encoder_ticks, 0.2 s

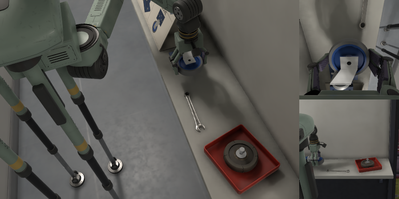R joints -64 103 74 131 70 93 21, 569 -27 63, 0 0 -100, -100 1 0, 99. Torso joints 619. Camera 333 -761 863, 5 62 -78, 96 -25 -13
1323,3225,2894,3535,2841,3103,2287,99,619

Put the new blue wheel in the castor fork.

1323,3226,2895,3535,2841,3102,2282,112,619
